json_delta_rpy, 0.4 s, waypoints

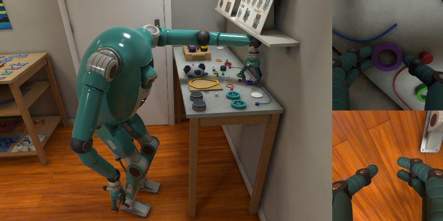R 41 -310 314, -1 -1 -100, -1 100 -1, 30, tips 0 -24 145, 12 23 147, -12 23 147. L 648 366 837, 1 0 -100, -94 33 -1, 47, tips 0 33 146, 12 -31 147, -12 -32 147. Base. Camera 605 -1038 1435, -29 81 -51, 95 31 -4

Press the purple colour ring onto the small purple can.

{"right": {"thumb": {"thumb_x": 0.0, "thumb_y": 0.3, "thumb_z": 0.2}, "index": {"index_x": 0.0, "index_y": 0.0, "index_z": 0.5}, "middle": {"middle_x": 0.0, "middle_y": 0.0, "middle_z": 0.5}}, "left": {"position": {"x": 0.6, "y": 0.4, "z": -1.8}, "rotation": {"roll": 0.1, "pitch": 0.0, "yaw": 0.0}, "grip": 0.21, "thumb": {"thumb_x": 0.0, "thumb_y": -19.3, "thumb_z": -5.2}, "index": {"index_x": 0.0, "index_y": 14.9, "index_z": -3.3}, "middle": {"middle_x": 0.0, "middle_y": 15.2, "middle_z": -3.3}}, "base": {"forward": -0.1, "left": 0.2, "turn_left": 0.0}}
